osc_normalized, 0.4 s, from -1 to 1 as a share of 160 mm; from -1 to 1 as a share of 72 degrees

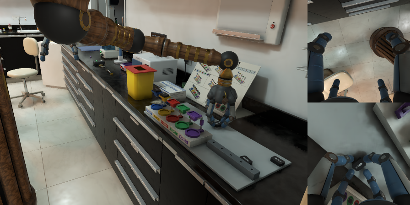R 630 -570 33, 0 0 -100, 50 86 0, 47, tips 0 -33 179, 32 0 179, 0 33 179, -33 0 179. L 508 266 263, 0 0 -100, 0 -100 0, 195, tips 0 110 179, 110 0 179, 0 -110 179, -110 0 179. Base. Camera -336 -696 506, 83 40 -39, 45 -89 4

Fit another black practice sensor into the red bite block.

[0.001, 0.001, -0.020, 0.000, 0.000, 0.000, 0.64, 0.000, 0.054, 0.006, -0.042, 0.000, 0.000, 0.000, -0.035, 0.000, 0.047, 0.000, 0.004, 0.000, 0.000, 0.000, 0.000, 0.000, 0.000, -1.00, 0.000, 0.000, 0.000, 0.000, 0.000, 0.000, 0.000, 0.000, 0.000, 0.000, 0.000, 0.000, 0.000, 0.000, 0.000]
